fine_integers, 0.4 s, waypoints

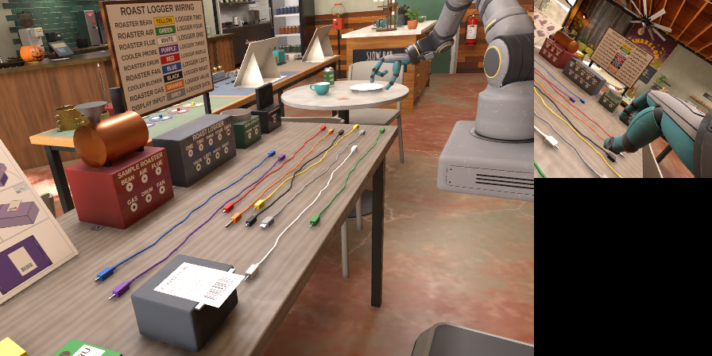R 430 -312 199, 39 31 -87, 88 16 45, 26, tips 13 11 105, 13 61 106, 5 37 62. Base. Camera 66 1041 448, 48 -80 -37, -87 -48 -8
43019,-31174,19890,18145,23011,7635,2595,1301,1051,10473,1284,6138,10563,492,3675,6237,0,0,0

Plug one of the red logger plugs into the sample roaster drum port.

43697,-26220,12890,21860,24006,7816,396,1359,2355,10319,1387,4988,10265,491,3680,6137,-1,0,0
